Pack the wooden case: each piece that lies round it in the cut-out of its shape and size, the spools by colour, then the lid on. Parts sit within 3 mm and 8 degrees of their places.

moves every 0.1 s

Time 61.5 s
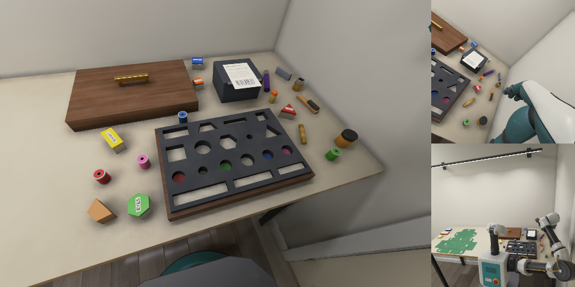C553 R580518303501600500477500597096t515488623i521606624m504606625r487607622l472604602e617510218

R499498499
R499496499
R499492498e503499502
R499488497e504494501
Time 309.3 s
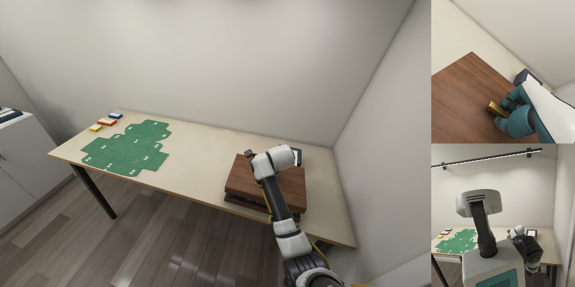C539 R554645377498600499528502596000t516537624i521553625m505551624r487554621l473556609e554627280

R499497498
hold
Rt499520492i499489495l499500500
hold
R499498499
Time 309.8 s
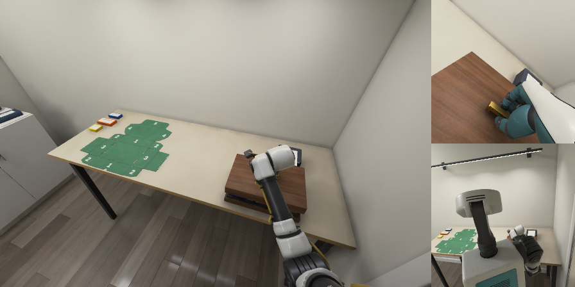C539 R554644376498600499528502596000t515537624i521554625m505551624r487554621l472556609e554628280

R499501499
R499504499
R499506499
R499507499
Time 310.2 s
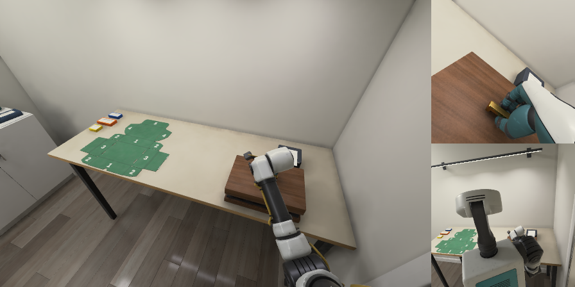C539 R553647377498600499528502596000t515537624i521554625m505550624r487554621l472556609e554628279

R499507499t499519492l501499500
R498507499
R498506499
R499505498
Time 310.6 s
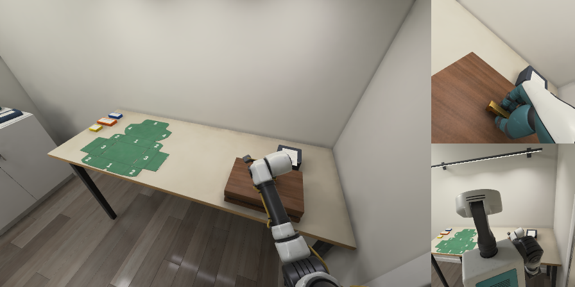C539 R553651377498600499528502596000t515537624i521554625m505550624r487554621l473556609e553629278

R500504499
R500503499
R500503499
R500503499
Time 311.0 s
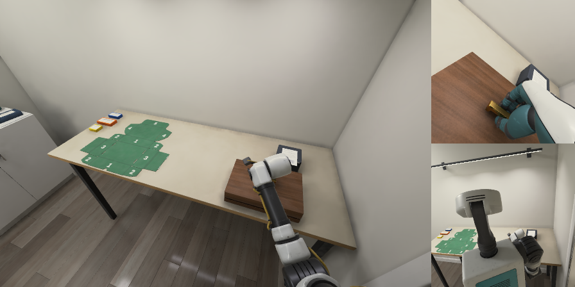C539 R553654377498600499528502596000t515537624i521554625m505550624r487553621l473556609e553629277

hold
hold
hold
R499498499500499500500t499514495i499492497m500498499r501497499
Rt500505499i500497499m500499500r500499500
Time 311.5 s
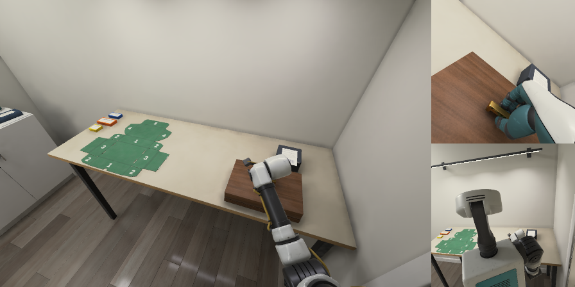C539 R553655377498600499527502596000t515537624i520554625m505551624r487554621l473556609e553629277

R500498498500500500500t500499500i500501500m500501500r500501500l500501500
Rt500497500i500503500m500503500r500503500l500503500
Rt500495500i500505500m500505500r500504500l500502500
Rt500484500i500514500m500523502r499515500l500512500
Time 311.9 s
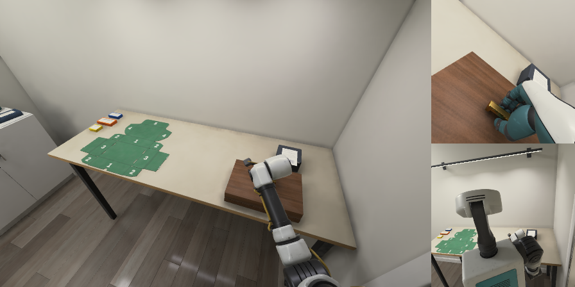C539 R554655377498600499527502596010t515532624i521558625m505555625r487558621l473559609e554629277

R499498499t500488500i500516500m500518500r500512500
Rt500493500i500511500r501510500
Ri500504500m499503499r501505500l500507500
hold
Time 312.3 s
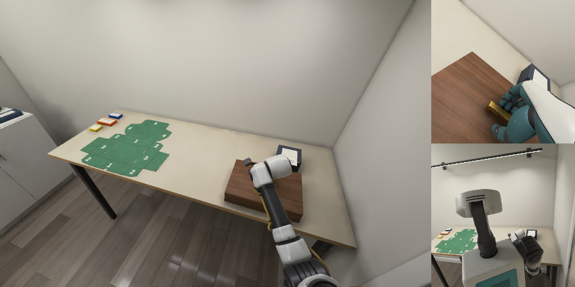C539 R554655377498600499527502596035t515522624i521572625m504572625r488571621l473572609e554629277

R499497499
R499488499
R499477499
R499464498
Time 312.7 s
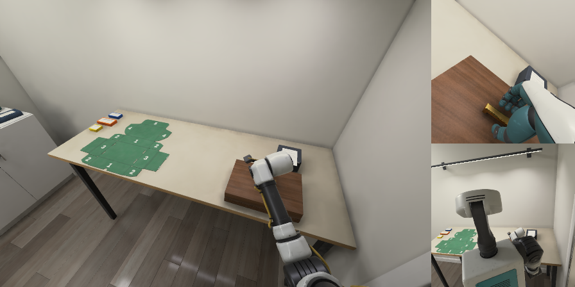C539 R554651377498600499527502596035t515522624i521572625m504572625r488572621l473573609e554628278

R499456493
R499454483
R499458473
R498466464
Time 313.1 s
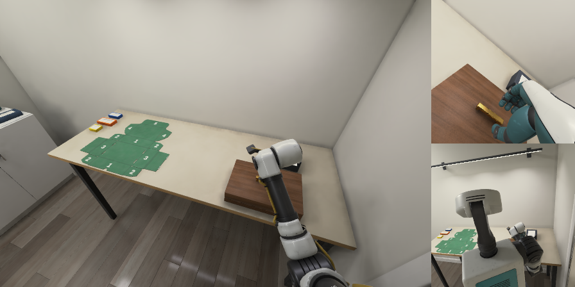C539 R554632369498600499527501596035t515522624i521572625m504572625r488572621l473573609e556627280

R498471462
R498478467
R499484476
R499492487
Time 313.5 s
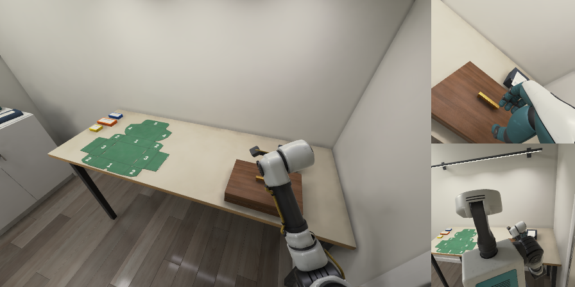C539 R553625358498600499527501596035t515522624i521572625m504572625r488572621l473573609e560628276

hold
hold
hold
hold
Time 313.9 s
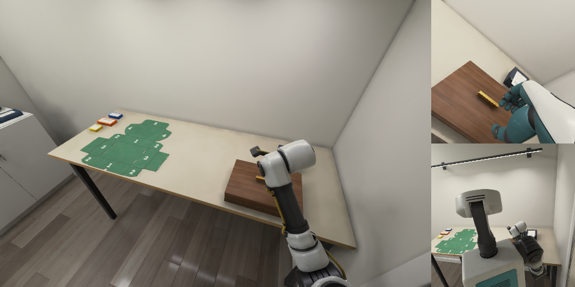C539 R553625357498600499527502596035t515522624i521572625m504572625r488572621l473573609e561628276

hold
hold
hold
hold
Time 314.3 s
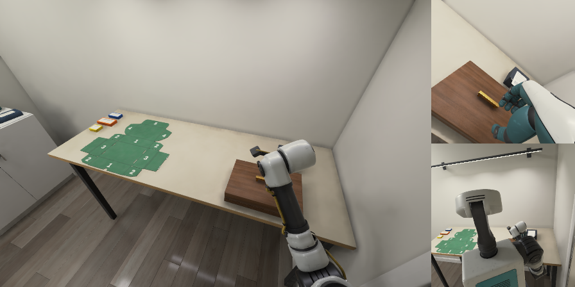C539 R553625357498600499527502596035t515522624i521572625m504572625r488572621l473573609e561628276

hold
hold
hold
hold
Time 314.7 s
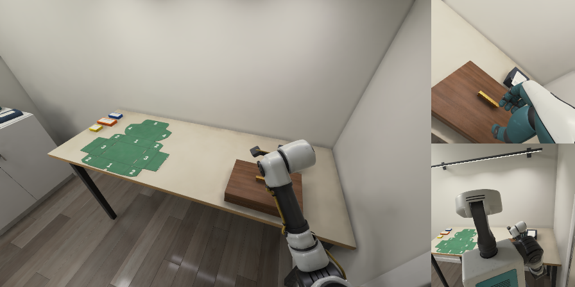C539 R553625357498600499527502596035t515522624i521572625m504572625r488572621l473573609e561628276

done
